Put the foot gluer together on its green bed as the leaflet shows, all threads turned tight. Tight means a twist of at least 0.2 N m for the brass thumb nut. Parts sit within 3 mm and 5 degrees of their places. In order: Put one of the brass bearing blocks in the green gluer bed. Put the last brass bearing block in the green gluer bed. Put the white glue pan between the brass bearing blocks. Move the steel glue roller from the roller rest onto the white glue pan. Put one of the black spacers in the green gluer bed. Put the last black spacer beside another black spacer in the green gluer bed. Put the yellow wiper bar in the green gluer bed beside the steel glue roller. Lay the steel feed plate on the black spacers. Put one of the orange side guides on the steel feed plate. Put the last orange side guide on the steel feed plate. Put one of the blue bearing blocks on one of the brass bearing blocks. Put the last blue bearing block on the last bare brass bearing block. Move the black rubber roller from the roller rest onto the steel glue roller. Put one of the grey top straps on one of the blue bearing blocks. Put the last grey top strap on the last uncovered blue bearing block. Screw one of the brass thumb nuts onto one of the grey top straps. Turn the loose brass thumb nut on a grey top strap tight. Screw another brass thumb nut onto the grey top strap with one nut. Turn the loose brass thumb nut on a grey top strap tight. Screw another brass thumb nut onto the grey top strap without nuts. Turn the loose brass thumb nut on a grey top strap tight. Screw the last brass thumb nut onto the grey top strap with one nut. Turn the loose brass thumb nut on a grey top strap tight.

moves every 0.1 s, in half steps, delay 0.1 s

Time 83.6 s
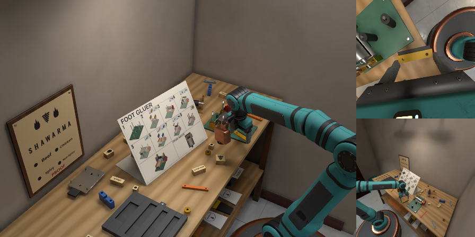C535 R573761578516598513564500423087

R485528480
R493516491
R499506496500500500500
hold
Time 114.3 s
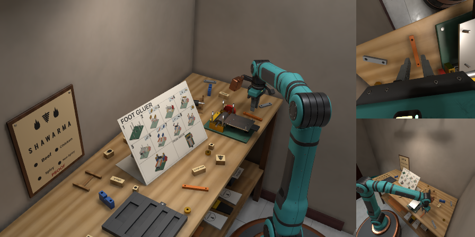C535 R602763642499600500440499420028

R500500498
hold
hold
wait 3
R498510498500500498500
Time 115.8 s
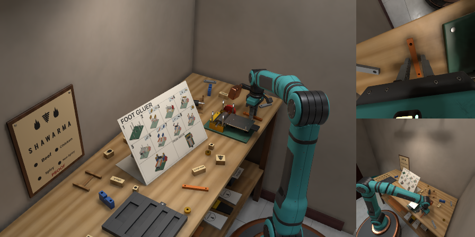C535 R601775642500600500440500420028

R500498498500500500472
hold
hold
hold
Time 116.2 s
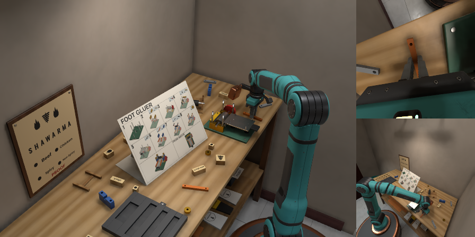C535 R601775642500600500440500420012

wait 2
R500484498
R500470498
R501448496
R499434494
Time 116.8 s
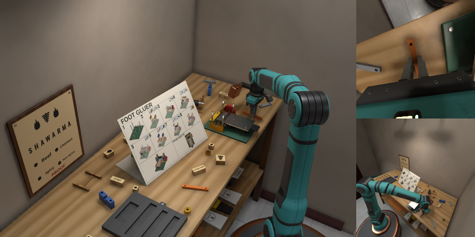C535 R601772642500600500440500420012

R489420480
R473416460
R453420429500498500500
R437428404
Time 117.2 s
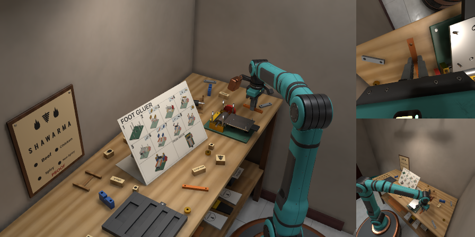C535 R598758638501600500440500420012

R427442389500498500500
R423454382
R425470387
R432486396498498502500
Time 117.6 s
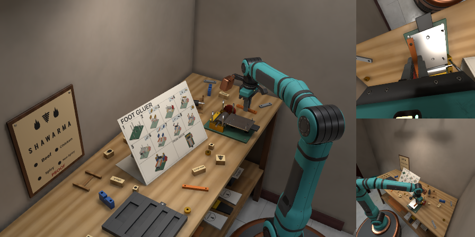C535 R585748619501600500441501420012

R447506418
R462522440
R479528465
R488528482
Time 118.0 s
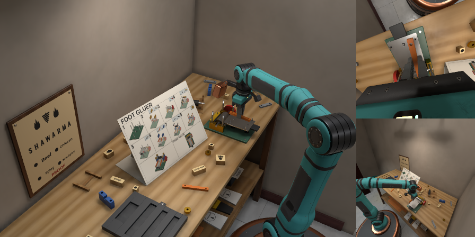C535 R576750605501600500441500419012

R497518494
hold
hold
hold
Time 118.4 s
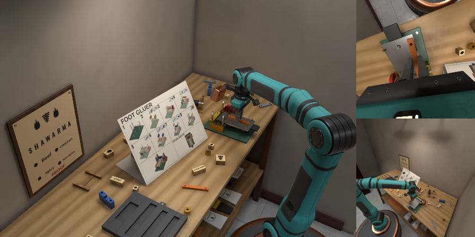C535 R575753603500600499441500419012

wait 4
R502502498
R502504498
R502506498502500500500
R502506498
R502508498
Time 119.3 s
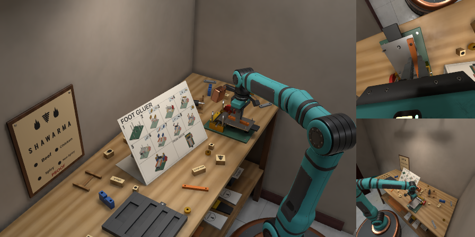C535 R575754604500600499441500419012

R502508498
R500510498
R500510498
R500510498
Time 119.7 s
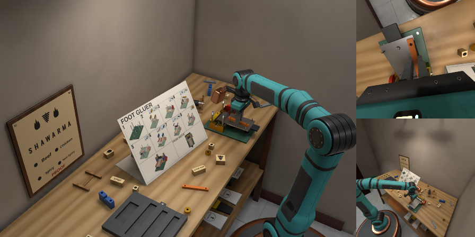C535 R576756604500600500441500419012

R502510498
R502510498
R500510498
R500510498
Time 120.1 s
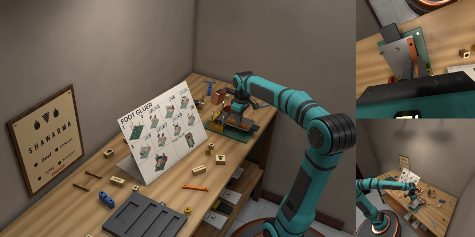C535 R576758604500600500441500419012

R500508498
hold
hold
hold
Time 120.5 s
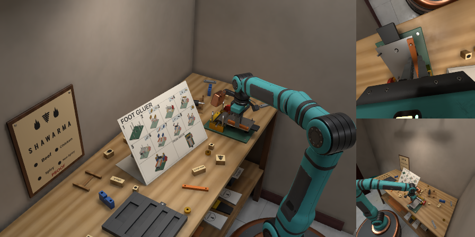C535 R576760604500600500441500419012

R502498498500500500510
hold
hold
hold
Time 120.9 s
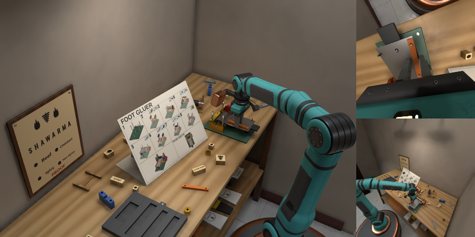C535 R576760604500600500441500419022

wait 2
R500484498
R501470496
R495452489500498500500
R489444478500496500506
R469448447500494500500
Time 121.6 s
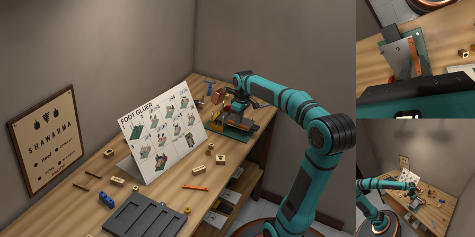C535 R576756603500600500441500419022

R449456414500490500500
R431472383500486500500
R423486370500482500500
R418500363500480502500
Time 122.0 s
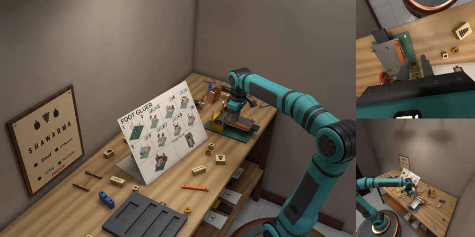C535 R568748590501600500446501416028

R418508361500478502500
R420510364500478502500
R423510368498478502500
R425512372498478502500
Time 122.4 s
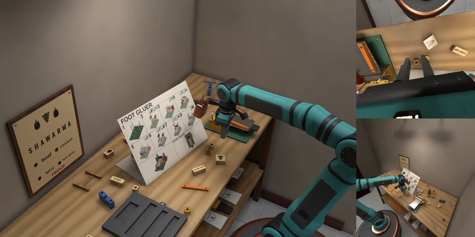C535 R553749566501600501458502409028

R425512372498478502500
R425514372498478502500
R425518374498480502500
R426524377498482502500
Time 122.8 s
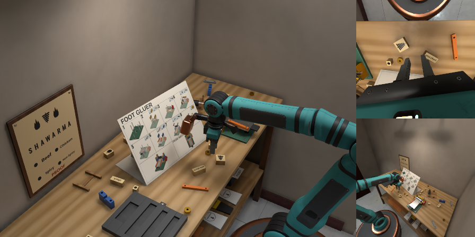C535 R539751543501600501471501404028

R428532381498484502500
R436538392498486502500
R449542414498490502500
R468540441498492502500
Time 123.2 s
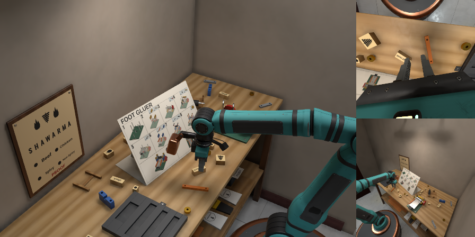C535 R526756522501600501481501402028

R482536467
R492528485
hold
hold
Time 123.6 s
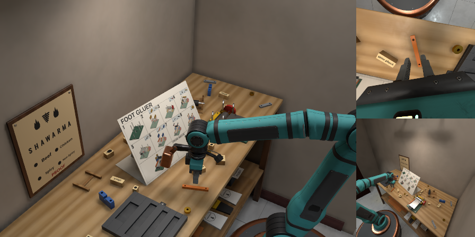C535 R522763514501600501485501401028

R502500498
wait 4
R502498500
hold
hold
R502500500
hold
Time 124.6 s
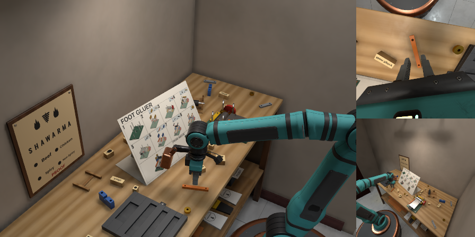C535 R522764514500600500484500401028

hold
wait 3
R500510498
R501526496
R501540496
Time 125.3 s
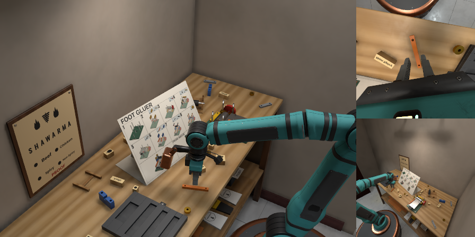C535 R522765514500600500484500401028

R501546496
R502540498
R502530498
R502516500
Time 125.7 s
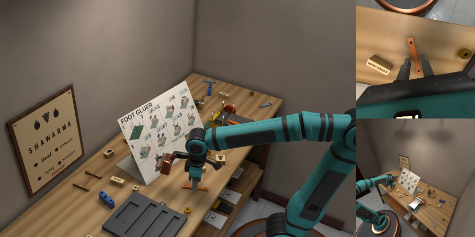C535 R522772514500600500484500401028

hold
hold
hold
R502498498500500500472
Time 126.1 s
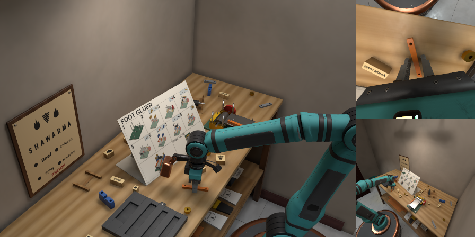C535 R522775514500600500484500401028

hold
hold
hold
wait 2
R502484500
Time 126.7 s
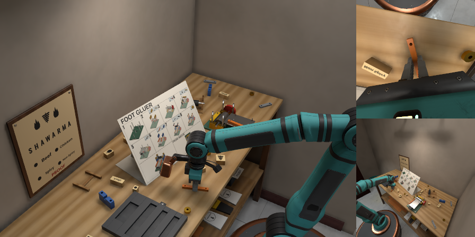C535 R522775513500600500484500401012

R502470500
R502448500
R503434505
R515428524500502500500
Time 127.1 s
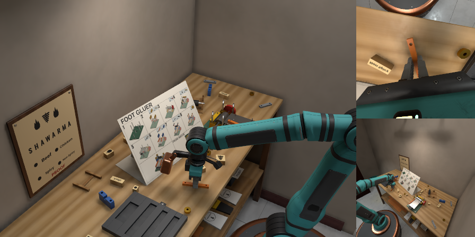C535 R522769514500600500484500401012

R532430549
R551436582500506500500
R566444608500508500500
R574458621502510498500
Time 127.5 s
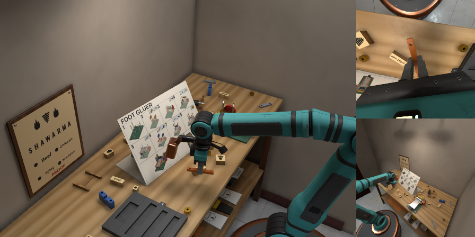C535 R528757524500600499482499402012

R578468624502508498500
R578474624502508498500
R578476624502510498500
R577480626502512498500
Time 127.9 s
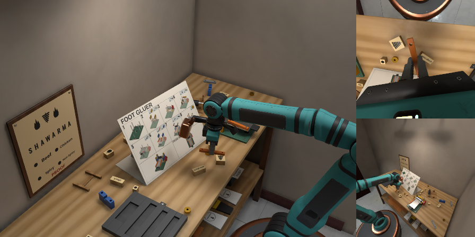C535 R543750549500600499476499403012

R577480628502512498500
R579480630502512498500
R582478633502512498500
R584480635502512498500
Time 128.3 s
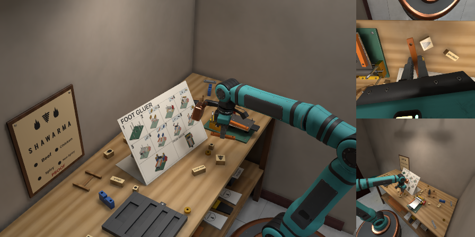C535 R556747572499600499468499405012

R586480637502512498500
R586484637502512498500
R586488637502510498500
R582498633502510498500
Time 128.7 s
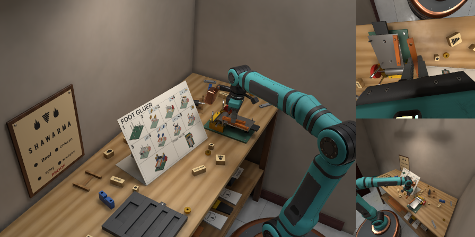C535 R569744594499600499462499407012

R578510624503508496500
R564524604503506496500
R548538577502504498500
R530540549
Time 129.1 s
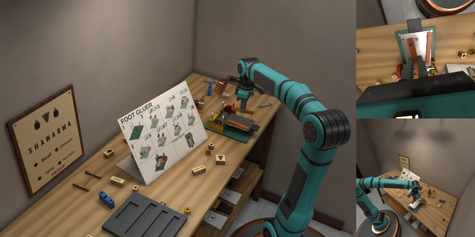C535 R582746615500600500458500409012

R517538523500502500500
R507526509
R502514500
hold
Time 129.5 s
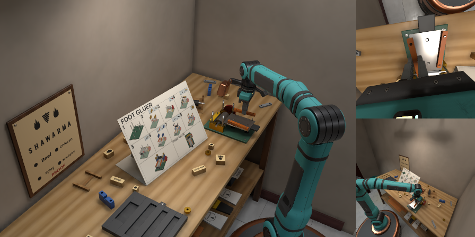C535 R585753620500600499457500410012

R500498498
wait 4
R501496496
hold
hold
R501498496
hold
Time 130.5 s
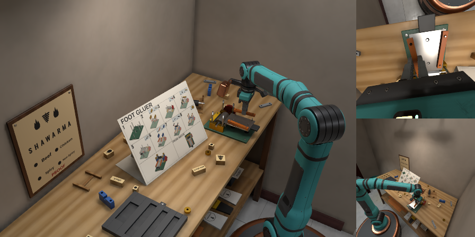C535 R585753619500600500457500410012

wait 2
R500500498
R500502498
R501506496
R503506496502500500500
R503508496
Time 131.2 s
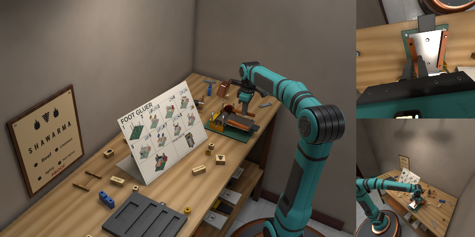C535 R585754619500600500457500410012

R503508496
R501508496
R500508498
R500508498
